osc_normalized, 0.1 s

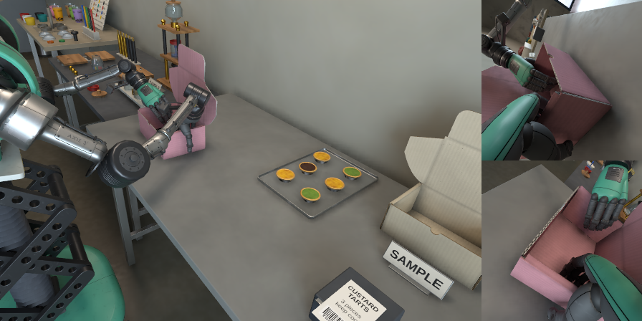R 533 -73 23, 0 -17 -99, 3 98 -17, 47, tips 15 18 124, 20 85 125, 4 76 125, -13 76 122, -27 78 109. L 533 137 40, 43 -7 -90, 1 100 -7, 24, tips 15 -28 124, 20 -68 126, 5 -68 126, -13 -67 121, -27 -66 110. Base. Camera 118 -959 594, 50 68 -54, 82 -56 5

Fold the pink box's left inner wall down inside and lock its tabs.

[0.000, 0.000, 0.000, 0.000, 0.000, 0.000, 0.03, 0.000, 0.000, 0.000, 0.000, 0.000, 0.000, 0.000, 0.000, 0.000, 0.000, 0.000, 0.000, 0.000, 0.000, 0.000, 0.000, 0.000, 0.000, 0.000, 0.000, 0.000, 0.53, 0.000, 0.000, 0.000, 0.000, 0.000, 0.000, -0.001, 0.006, 0.001, 0.000, 0.000, 0.000, 0.000, 0.000, 0.000, 0.000, 0.000, 0.000]
